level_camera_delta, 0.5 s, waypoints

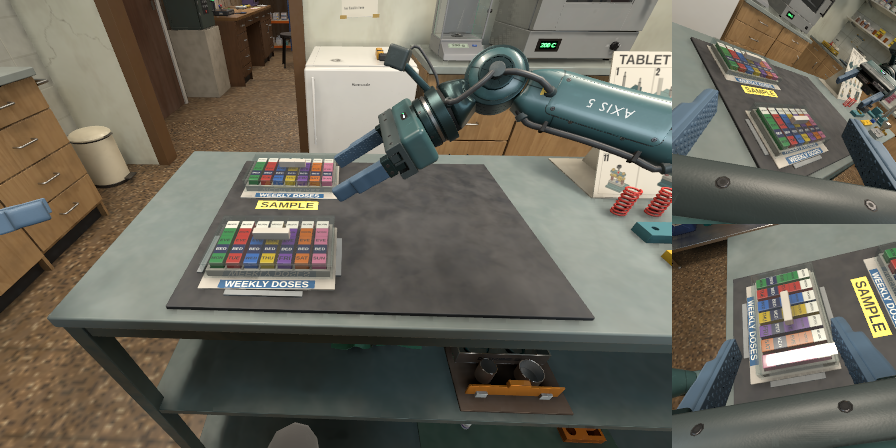R 11 215 381, -81 58 3, 3 -2 100, 79. L -359 217 295, 70 7 71, 67 -39 -63, 110. Base. Camera 1184, 0 63 78, 100 0 0

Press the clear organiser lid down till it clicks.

R457529501499501500453 L500500500 B500500500
